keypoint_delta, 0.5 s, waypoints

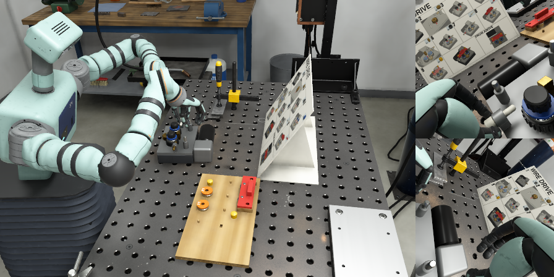R -84 652 1073, 0 100 -1, 84 0 53, 25, tips 12 21 104, 18 58 105, 4 58 106. L -132 739 1244, -3 96 -28, -99 0 11, 6, tips 12 -25 104, 13 -49 105, 6 -38 52. Camera 814, -3 55 83, 100 5 0

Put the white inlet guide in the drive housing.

R567515422498500516501500486t500500501m500500500 L500484503496500501506499500t500503500i500497500m500500500
